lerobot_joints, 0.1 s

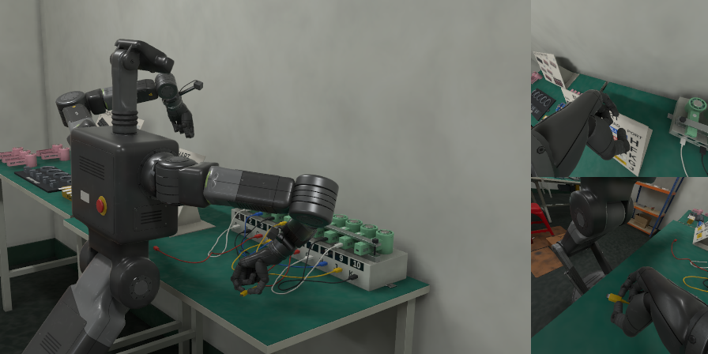R joints 93 62 -124 117 -57 62 112, 218 -225 40, -38 -14 -91, -34 94 0, 2, tips 18 34 106, 18 58 108, 6 44 65, -10 42 58, -21 41 52. L joints 137 75 -117 106 -103 83 -97, 472 427 321, 15 -26 -96, -65 -75 10, 13, tips 17 -27 107, 17 -67 108, 7 -43 74, -10 -40 66, -22 -40 59. Torso joints 297. Base. Camera -778 -1542 776, 61 76 -25, 78 -62 1
{"right_j1.pos": 92.6, "right_j2.pos": 62.0, "right_j3.pos": -124.1, "right_j4.pos": 116.5, "right_j5.pos": -56.6, "right_j6.pos": 61.6, "right_j7.pos": 112.1, "right_grip.pos": 2, "right_thumb_x.pos": 17.9, "right_thumb_y.pos": 33.9, "right_thumb_z.pos": 106.1, "right_index_x.pos": 18.4, "right_index_y.pos": 57.6, "right_index_z.pos": 107.8, "right_middle_x.pos": 6.3, "right_middle_y.pos": 44.5, "right_middle_z.pos": 65.0, "right_ring_x.pos": -10.0, "right_ring_y.pos": 41.8, "right_ring_z.pos": 57.7, "right_little_x.pos": -21.3, "right_little_y.pos": 41.4, "right_little_z.pos": 52.4, "left_j1.pos": 137.1, "left_j2.pos": 74.9, "left_j3.pos": -117.4, "left_j4.pos": 105.5, "left_j5.pos": -103.0, "left_j6.pos": 82.5, "left_j7.pos": -96.6, "left_grip.pos": 14, "left_thumb_x.pos": 16.8, "left_thumb_y.pos": -26.9, "left_thumb_z.pos": 106.6, "left_index_x.pos": 17.1, "left_index_y.pos": -67.5, "left_index_z.pos": 107.9, "left_middle_x.pos": 6.5, "left_middle_y.pos": -43.2, "left_middle_z.pos": 74.3, "left_ring_x.pos": -9.9, "left_ring_y.pos": -40.1, "left_ring_z.pos": 65.9, "left_little_x.pos": -21.6, "left_little_y.pos": -39.6, "left_little_z.pos": 59.1, "t1.pos": 297.4, "forward.pos": 0.0, "left.pos": 0.0, "turn_left.pos": 0.0}

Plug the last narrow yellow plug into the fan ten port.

{"right_j1.pos": 93.3, "right_j2.pos": 62.0, "right_j3.pos": -123.8, "right_j4.pos": 116.8, "right_j5.pos": -56.3, "right_j6.pos": 62.6, "right_j7.pos": 112.2, "right_grip.pos": 0, "right_thumb_x.pos": 17.9, "right_thumb_y.pos": 35.9, "right_thumb_z.pos": 105.1, "right_index_x.pos": 18.5, "right_index_y.pos": 54.3, "right_index_z.pos": 105.9, "right_middle_x.pos": 6.3, "right_middle_y.pos": 44.9, "right_middle_z.pos": 64.9, "right_ring_x.pos": -10.2, "right_ring_y.pos": 41.8, "right_ring_z.pos": 57.6, "right_little_x.pos": -21.5, "right_little_y.pos": 41.6, "right_little_z.pos": 52.0, "left_j1.pos": 137.1, "left_j2.pos": 75.0, "left_j3.pos": -117.4, "left_j4.pos": 105.5, "left_j5.pos": -103.0, "left_j6.pos": 82.5, "left_j7.pos": -96.6, "left_grip.pos": 14, "left_thumb_x.pos": 16.4, "left_thumb_y.pos": -26.9, "left_thumb_z.pos": 106.5, "left_index_x.pos": 16.9, "left_index_y.pos": -67.4, "left_index_z.pos": 107.8, "left_middle_x.pos": 6.5, "left_middle_y.pos": -43.5, "left_middle_z.pos": 73.9, "left_ring_x.pos": -10.0, "left_ring_y.pos": -40.0, "left_ring_z.pos": 65.7, "left_little_x.pos": -21.3, "left_little_y.pos": -39.5, "left_little_z.pos": 58.8, "t1.pos": 297.5, "forward.pos": 0.1, "left.pos": 0.0, "turn_left.pos": 0.0}
